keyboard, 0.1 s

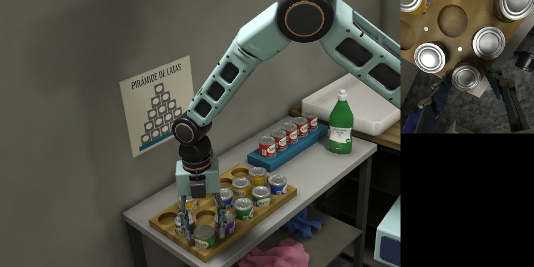R -59 737 902, 0 100 0, 100 0 -1, 67. Camera 795, -4 47 88, 100 9 0

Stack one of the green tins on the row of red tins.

> f1 x25
